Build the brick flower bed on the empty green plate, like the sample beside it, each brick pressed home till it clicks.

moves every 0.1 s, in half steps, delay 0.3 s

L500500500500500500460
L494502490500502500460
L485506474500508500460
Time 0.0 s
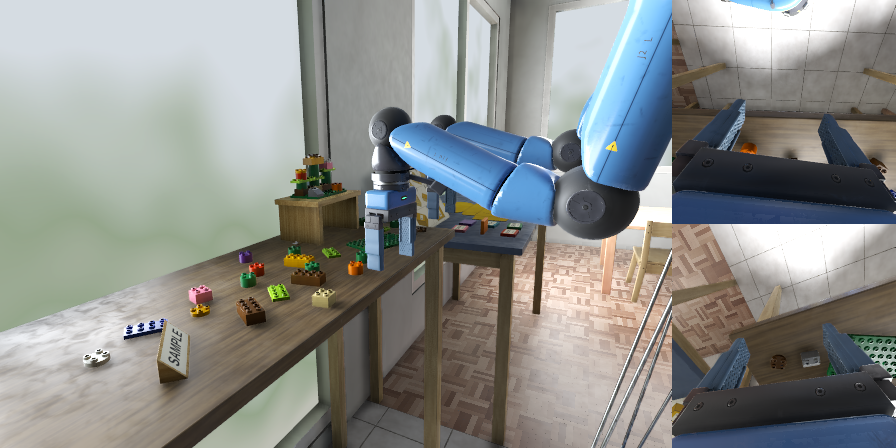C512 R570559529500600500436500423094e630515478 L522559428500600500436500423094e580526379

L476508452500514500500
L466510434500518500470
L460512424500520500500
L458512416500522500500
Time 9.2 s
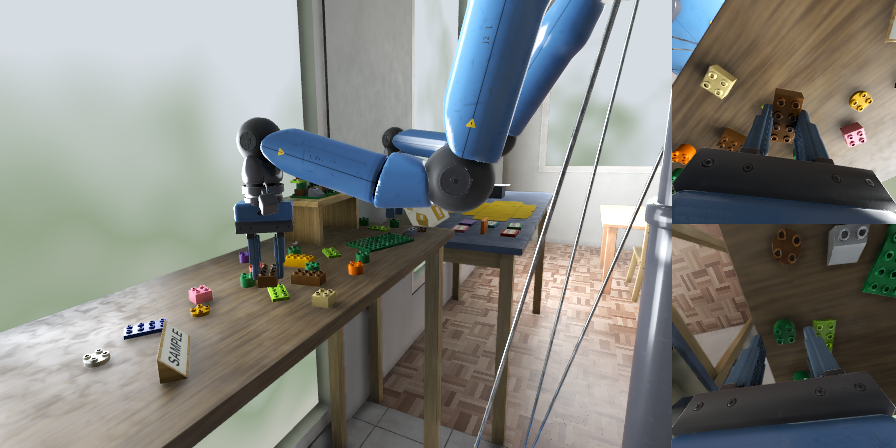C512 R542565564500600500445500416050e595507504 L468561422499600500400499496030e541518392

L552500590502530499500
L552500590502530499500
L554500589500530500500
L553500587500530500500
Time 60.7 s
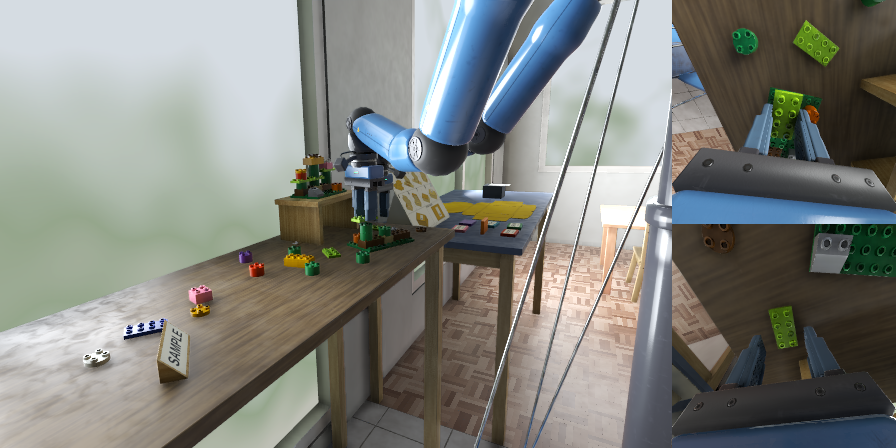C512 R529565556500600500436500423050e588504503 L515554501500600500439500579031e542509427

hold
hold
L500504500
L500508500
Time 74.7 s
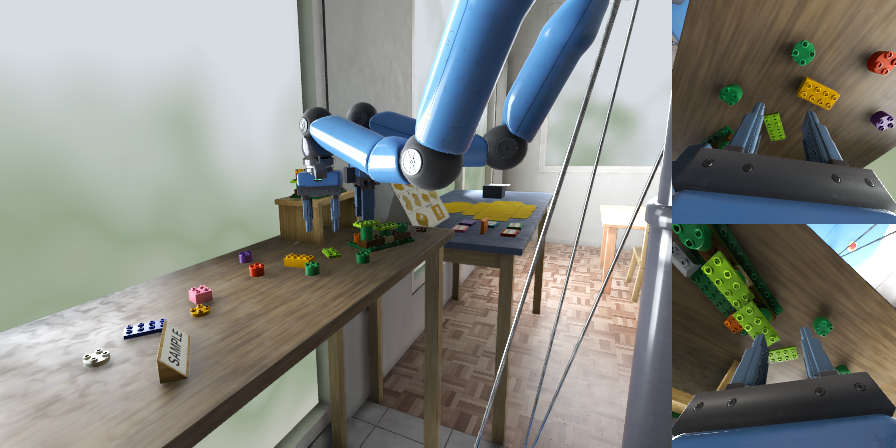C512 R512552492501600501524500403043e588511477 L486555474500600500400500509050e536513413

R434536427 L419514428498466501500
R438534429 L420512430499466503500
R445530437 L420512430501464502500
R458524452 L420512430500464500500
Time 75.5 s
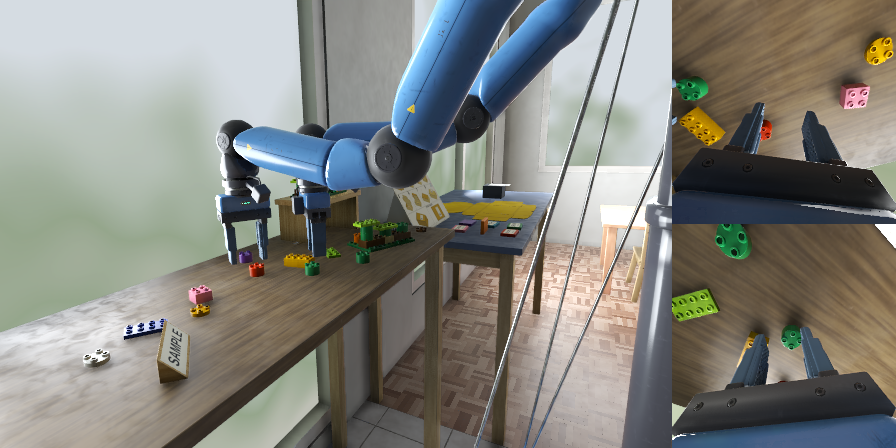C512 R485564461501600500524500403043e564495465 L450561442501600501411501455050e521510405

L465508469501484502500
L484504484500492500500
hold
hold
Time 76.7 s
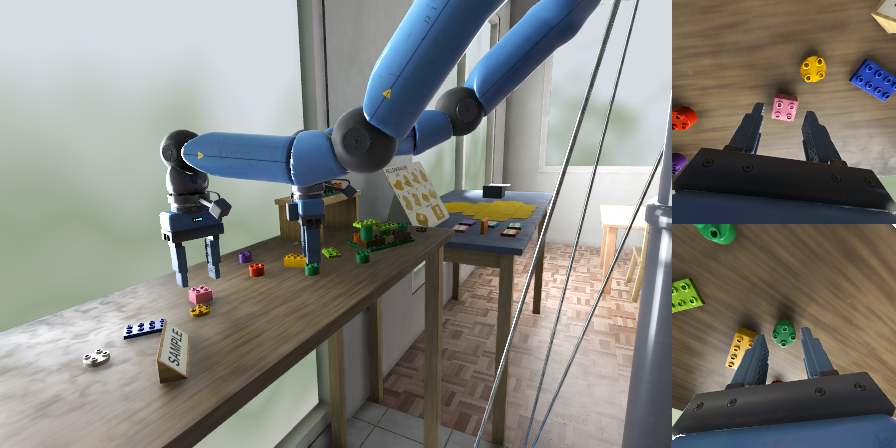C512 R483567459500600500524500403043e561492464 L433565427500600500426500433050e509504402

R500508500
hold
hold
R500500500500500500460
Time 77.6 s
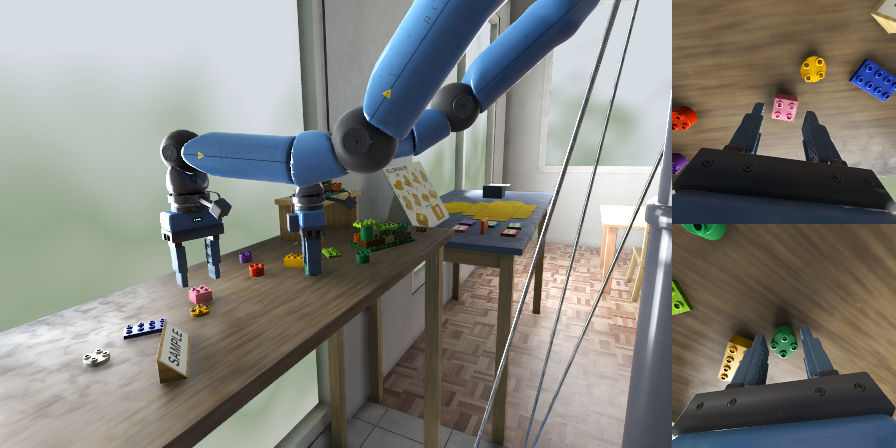C512 R483572459500600500524500403043e559490464 L433565427500600500426500433050e509504402

R500496500
R501476502
R503454505
R517448518
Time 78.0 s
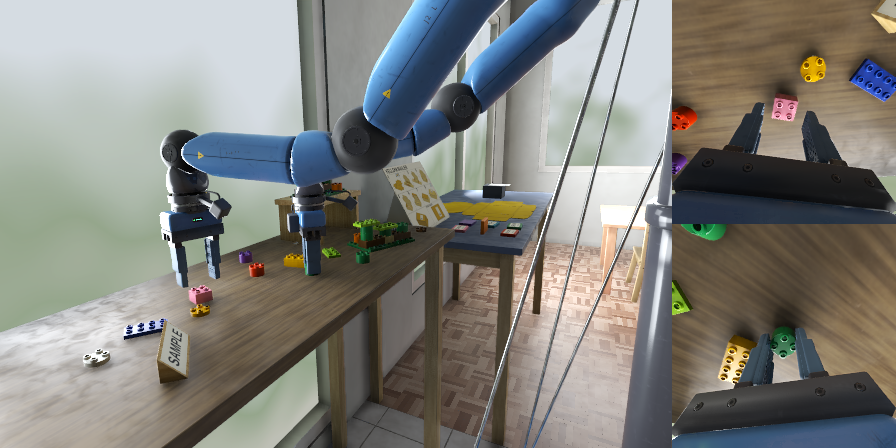C512 R483572458500600500524500403031e560490464 L433565427500600500426500433050e509504402

R534448536500502500500
R550454557500504500500
R560458572500504500500
R566462578499506498500
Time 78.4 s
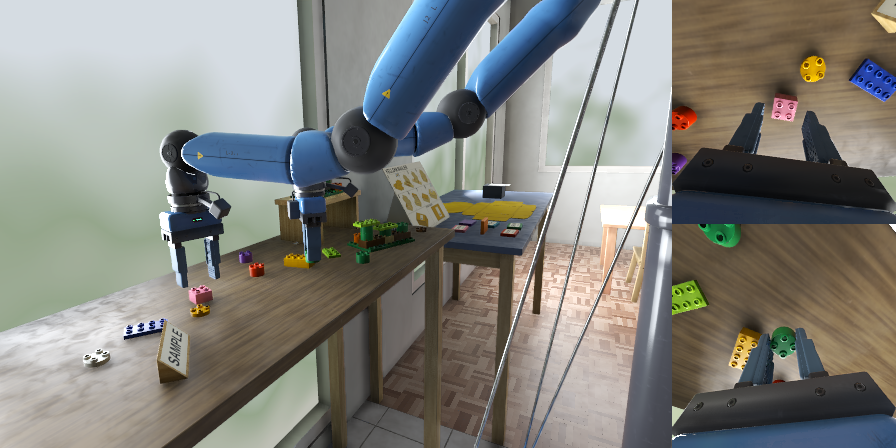C512 R484564460500600500524500403031e564495465 L433565427500600500426500433050e509504402

R567464580501506497500
R567466580502504499500
R567470580502506499500
R568482581501506497500
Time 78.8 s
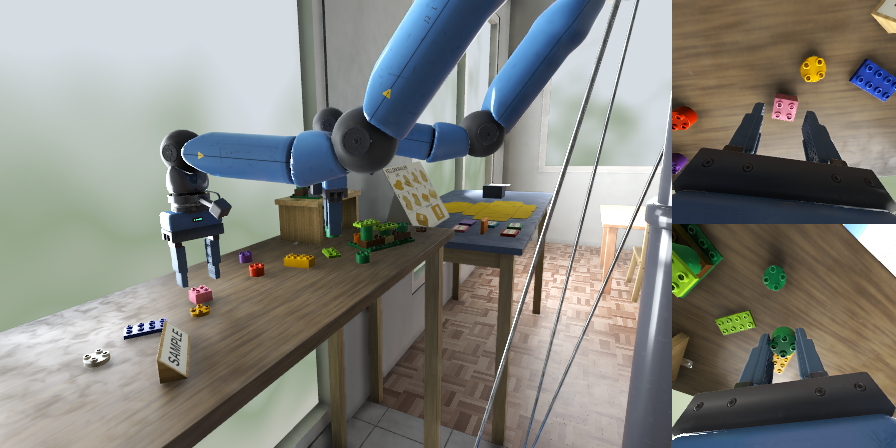C512 R497554475499600499520500402031e577505471 L433565427500600500426500433050e509504402

R570492585499506498500
R569498583500506500500
R566504578502504499500
R554518564502504499500
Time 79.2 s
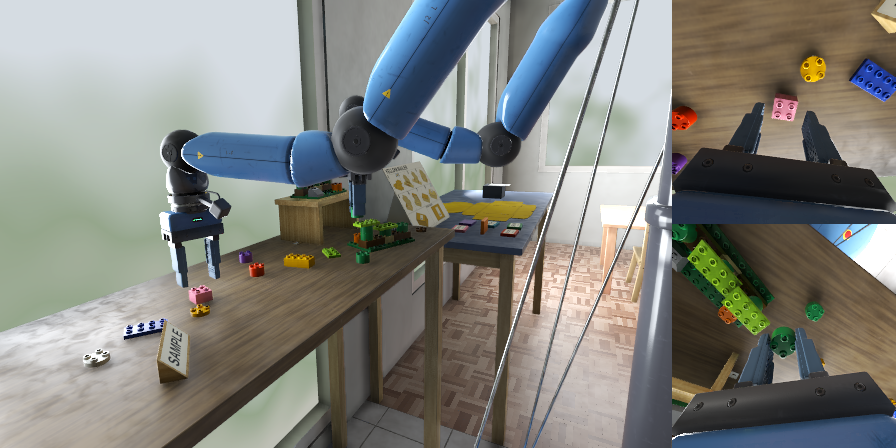C512 R512548492500600500516500401031e587511477 L433565427500600500426500433050e509504402

R539530545
R520538523
R507538508
R501524502
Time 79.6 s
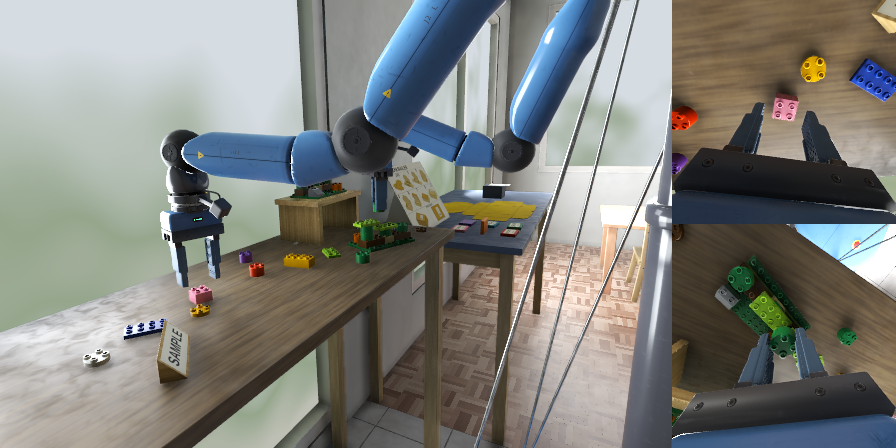C512 R526550509500600500512500401031e597514481 L433565427500600500426500433050e509504402

hold
hold
hold
R504504498500502500500
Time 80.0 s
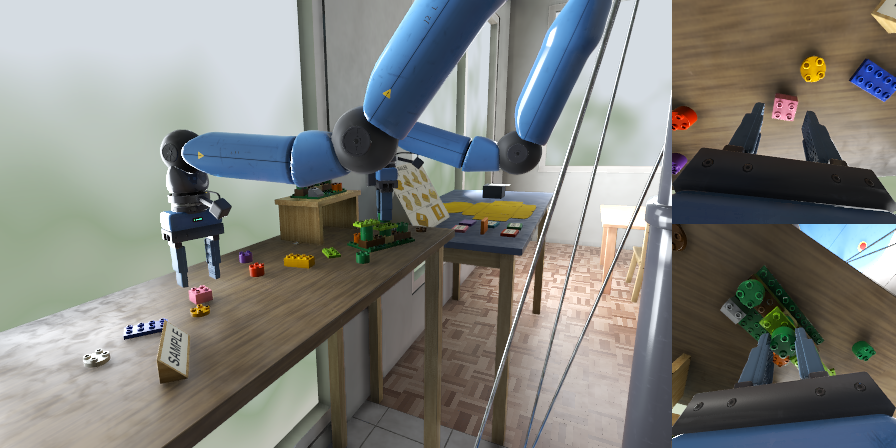C512 R528557512500600500512500401031e600515481 L433565427500600500426500433050e509504402

R504508498
R502508499
R502510499
R502514499
R504520500
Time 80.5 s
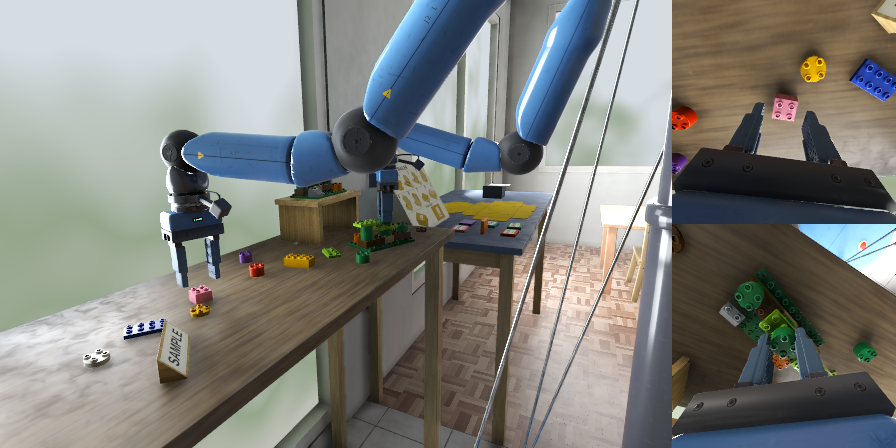C512 R529558512500600500511500401031e600515481 L433565427500600500426500433050e509504402

R504520500
hold
hold
R502508499 L499514503
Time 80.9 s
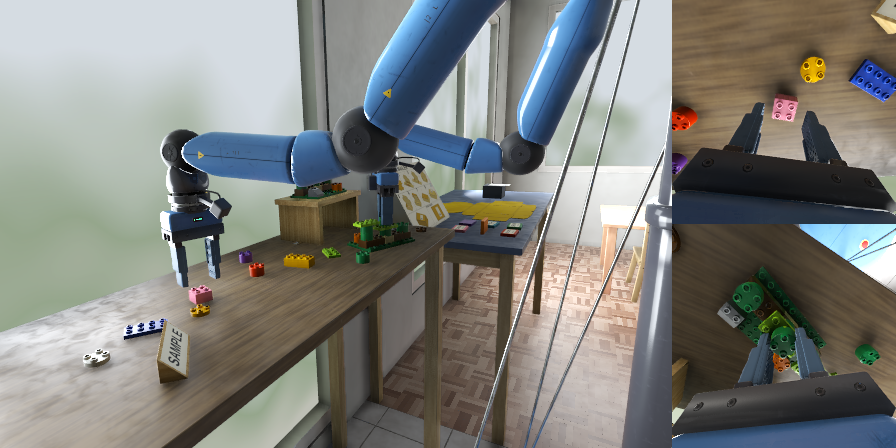C512 R529559512499600500511501401031e601515480 L433565427500600500426500433050e509504402

R500500500 L498528501
L500528500
R500498500 L500522500
L500516500
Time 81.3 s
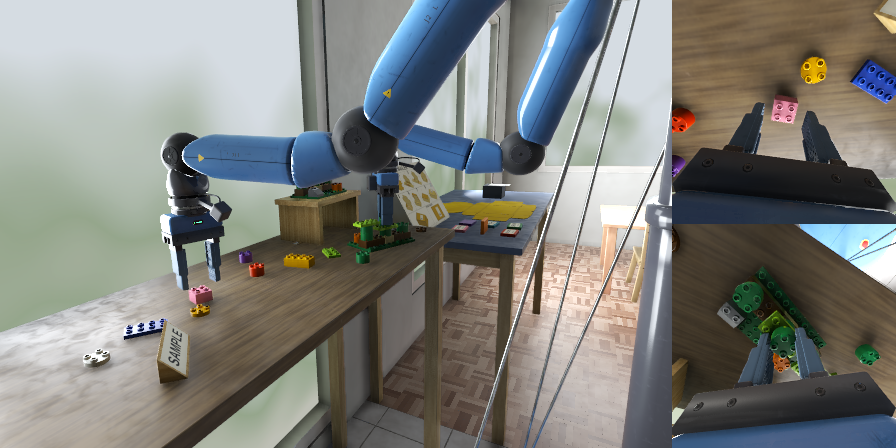C512 R529559512499600500511500401031e601515480 L433567427500600500426500433050e509504402

L500510500
hold
L502500499
R500500500500500500520 L502500499500500500460
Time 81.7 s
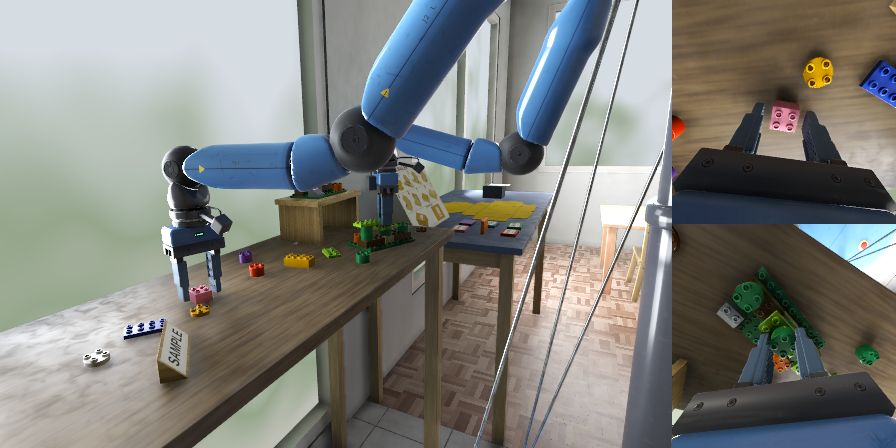C512 R529559512500600500511500401031e601515481 L433572427500600500426500433050e508504402

L502500499500500500460
L500498500500500500460
hold
L500500500500500500461
hold
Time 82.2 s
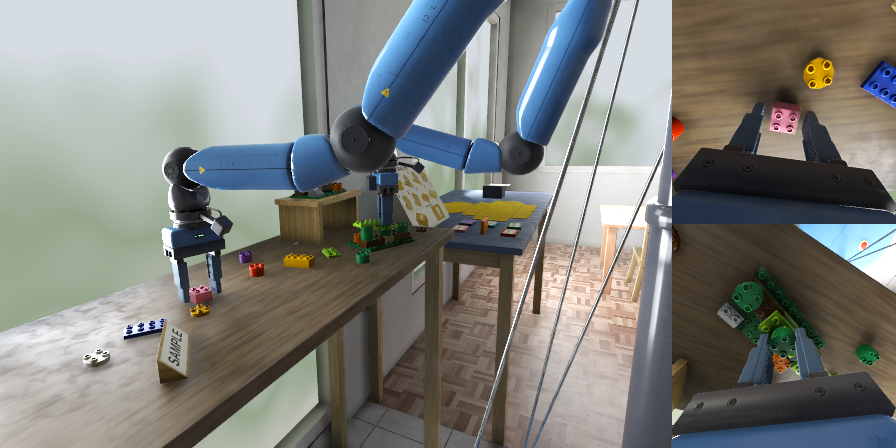C512 R529559512500600500511500401033e601515481 L433572427500600500426500433050e508504402

R502496499 L500496500
R504478500 L503480501
R509462500500504500500 L507460505
R528466496500510500500 L522454520500502500500
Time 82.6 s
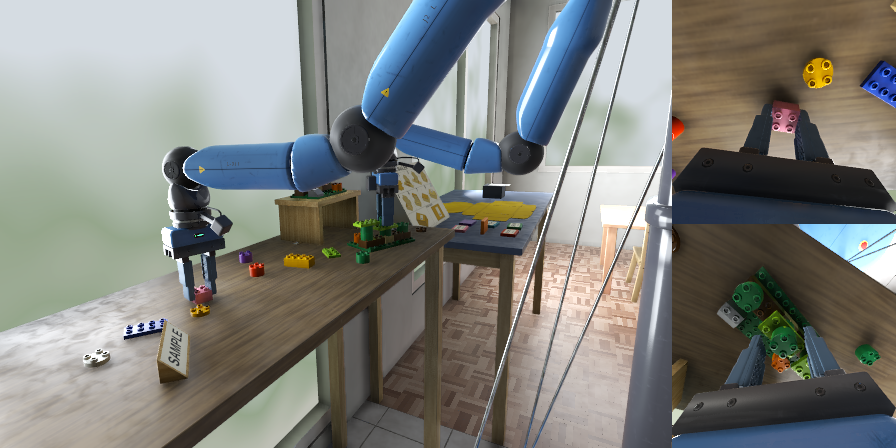C512 R529559512500600500511500401051e601515481 L433572427500600500426500433030e508504402

R552480492500518500500 L540456535
R574504489500524500500 L559468552500502500500
R585526488500528500500 L571478563
R583540489500528500500 L577484569500502500500
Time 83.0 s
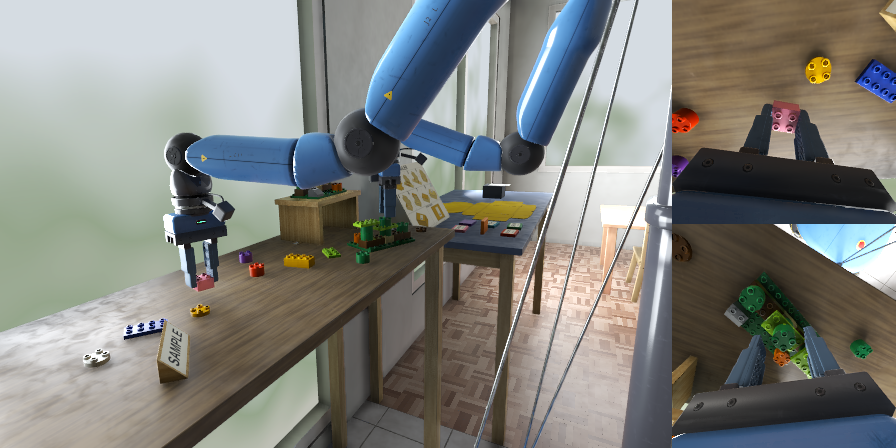C512 R531553512500600500508500400051e602516480 L435565429500600500425500434030e511505402

R574544489500526500500 L575486570500504500500
R556538490499520498500 L574488569
R536526494499514498500 L574488569501502497500
R517514498 L574490569
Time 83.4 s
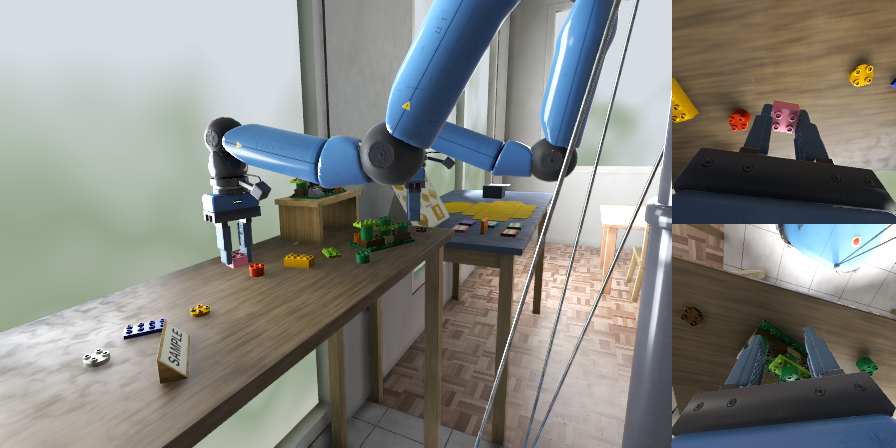C512 R549558509500600500487500401051e618519474 L450559442499600500424499435030e521510405

L574488569500502500500
L575488570500504500500
L575486570
L574486569502502499500
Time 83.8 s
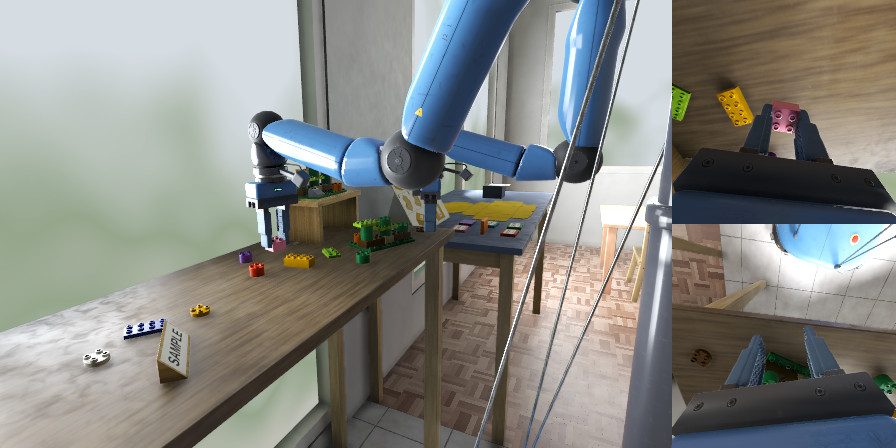C512 R558564508500600500476500403051e626520469 L467557457500600500423500436030e529512409

L574486569
L574486569502502499500
L575486570500504500500
L574488569
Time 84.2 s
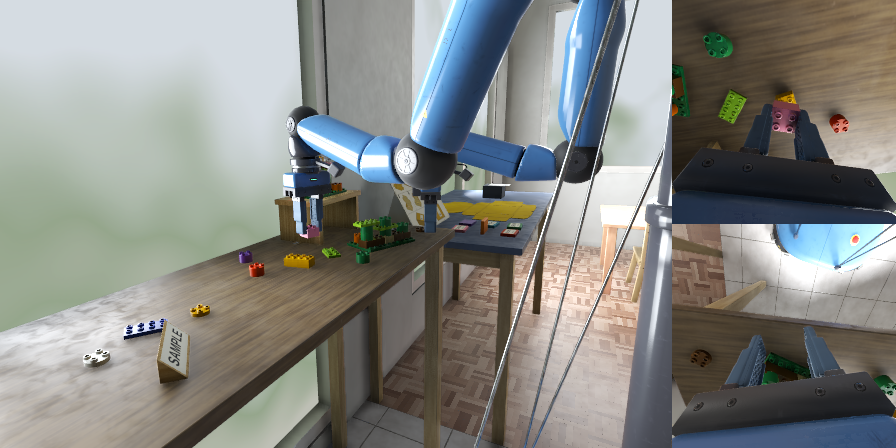C512 R558564508500600500476500403051e626520469 L484554473499600500422499438030e534512414

L574490569501502497500
L572494565501502497500
L564498558502502499500
L546506543
